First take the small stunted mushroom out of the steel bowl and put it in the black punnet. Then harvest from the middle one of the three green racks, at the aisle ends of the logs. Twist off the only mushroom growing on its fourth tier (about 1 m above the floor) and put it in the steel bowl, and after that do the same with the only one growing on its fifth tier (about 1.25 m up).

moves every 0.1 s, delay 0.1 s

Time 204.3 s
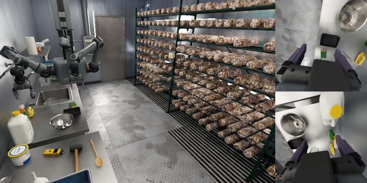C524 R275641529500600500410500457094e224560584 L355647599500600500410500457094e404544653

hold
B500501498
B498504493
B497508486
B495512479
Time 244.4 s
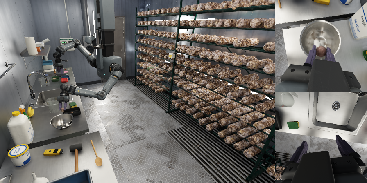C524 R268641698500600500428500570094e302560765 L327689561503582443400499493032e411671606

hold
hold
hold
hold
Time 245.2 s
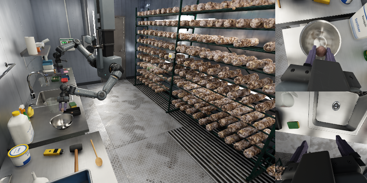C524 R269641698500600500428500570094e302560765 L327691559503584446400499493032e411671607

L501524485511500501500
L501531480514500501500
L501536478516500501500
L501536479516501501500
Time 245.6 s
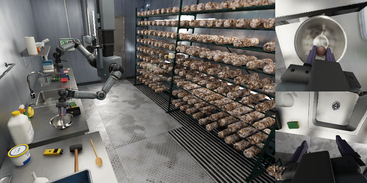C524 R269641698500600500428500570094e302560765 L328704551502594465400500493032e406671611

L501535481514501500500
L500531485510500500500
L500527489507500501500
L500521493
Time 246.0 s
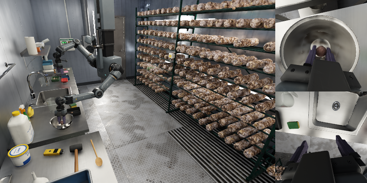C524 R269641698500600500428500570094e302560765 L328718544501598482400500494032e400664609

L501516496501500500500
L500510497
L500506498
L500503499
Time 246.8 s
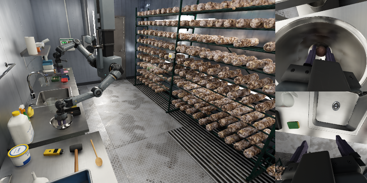C524 R269641698500600500428500570094e302560765 L328724543501598483400500494032e398662609

hold
L501500499
hold
hold
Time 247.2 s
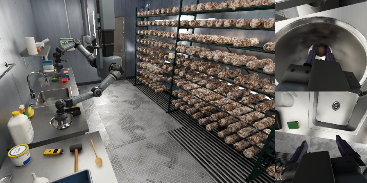C524 R269641698500600500428500570094e302560765 L329724543501598483400500494032e399662609

hold
L500500500500500500512
hold
hold
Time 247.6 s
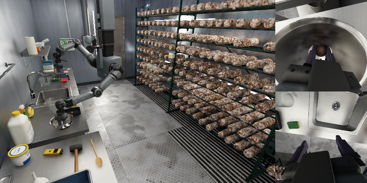C524 R269641698500600500428500570094e302560765 L329724543501598483400500494038e399662609

hold
L500499500
L500495500
L501490500499499500500
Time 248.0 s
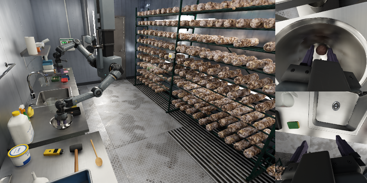C524 R269641698500600500428500570094e302560765 L329723543501598483400500494044e399662609

L502481498496498498500
L504472495494497497500
L507462491491495496500
L511457487488494495500
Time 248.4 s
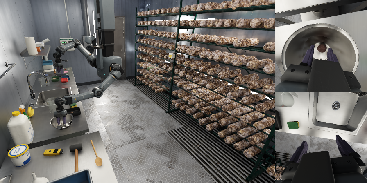C524 R269641698500600500428500570094e302560765 L331711540506596474401503489044e401664607

L516454482486493494500
L520454476486492494500
L523457471486492494500
L526459469485492493500
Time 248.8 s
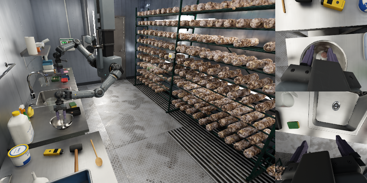C524 R269641698500600500428500570094e302560765 L339691531519588455403508476044e406659599

L528460468485492493500
L529460467485492494500
L530460467485493494500
L531460469486493493500
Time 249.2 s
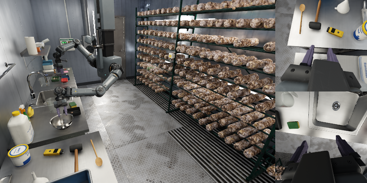C524 R269641698500600500428500570094e302560765 L352673516533573440408511463044e413651590

L532460470486492493500
L532460471485492494500
L533460472485492494500
L534460473486492494500
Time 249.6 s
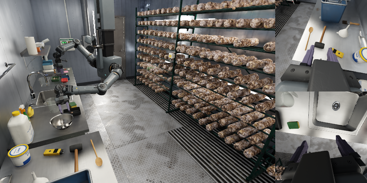C524 R269641698500600500428500570094e302560765 L367655504547554431414510449044e420640582

L534460474486493494500
L533461476486493494500
L529466480488494495500
L524472484490495496500
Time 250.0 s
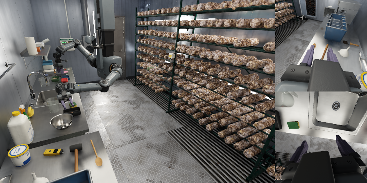C524 R269641698500600500428500570094e302560765 L381639493559535427421506439044e427630578

L517481488493496497500
L511488493496498497500
L505494497498499498500
hold
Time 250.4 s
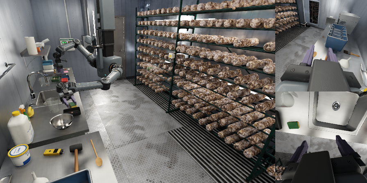C524 R269641698500600500428500570094e302560765 L387633490563527427424505435044e429627577

hold
hold
hold
B500502501
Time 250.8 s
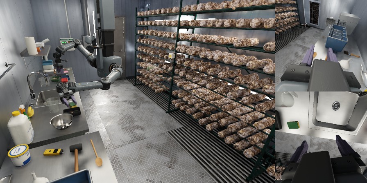C524 R269641698500600500428500570094e302560765 L387633490563527427424505435044e429627577

B499506506
B498511512
B496517518
B495523524
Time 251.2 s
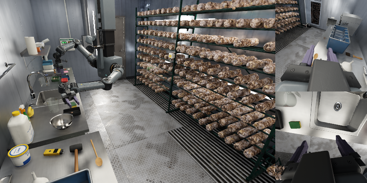C524 R273641691500600500426500567094e304560758 L398633487566527430426505433044e437627575

B493529531
B492534537
B491539541
B489544546
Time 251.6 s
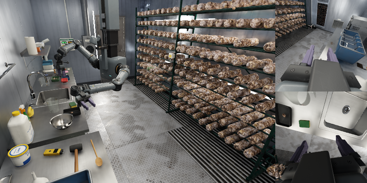C524 R289641668500600500419500559094e313560738 L435633479573527437434505425044e465627571

B488549551
B487553556
B486556560
B484559563
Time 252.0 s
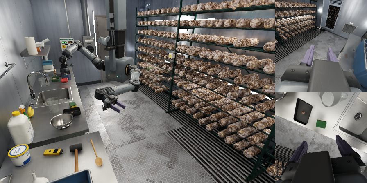C524 R318641636500600500410500544094e330560710 L495632474583527450447505415044e508627570

B483562566
B483564569
B483566571
B482568573
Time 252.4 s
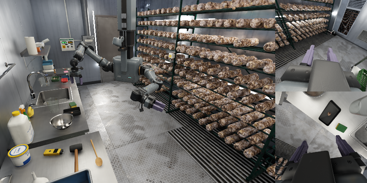C524 R362641604500600500403500524094e358560679 L568632483591527469467505406044e561627580

B481569574
B481569574
B481569574
B481569574
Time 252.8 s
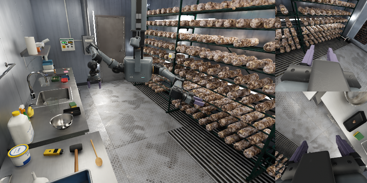C524 R416641581500600500400500502094e395560653 L644632511596527490489505401044e615627603

B482568573
B482566571
B483564569
B484562566
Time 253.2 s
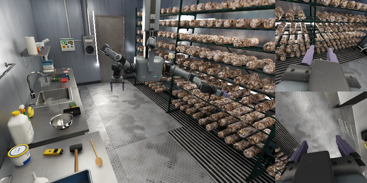C524 R471641571500600500402500480094e435560636 L710632553596527512511505401044e661627636

B485560563
B485556560
B486552556
B488548552
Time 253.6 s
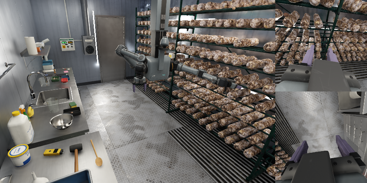C524 R519641572500600500408500462094e471560629 L757632599592527529529505405044e693627672

B490544547
B491539541
B492534536
B493529531
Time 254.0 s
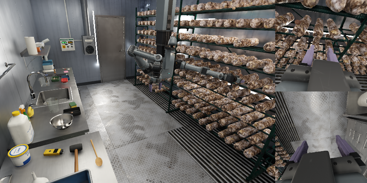C524 R552641579500600500413500450094e497560629 L784632636587527541542505409044e712627700

B495523525
B497517518
B498512512
B499506506
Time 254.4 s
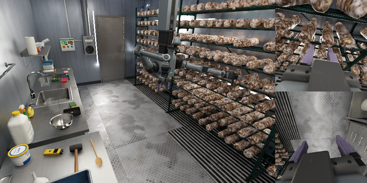C524 R567641583500600500417500445094e509560629 L795633654584527546547505412044e719627714

hold
hold
hold
hold
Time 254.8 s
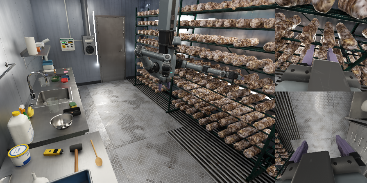C524 R567641583500600500417500445094e509560629 L795633655584527547547505412044e719627714

hold
hold
L500500501500500500515
L503500504500499500500
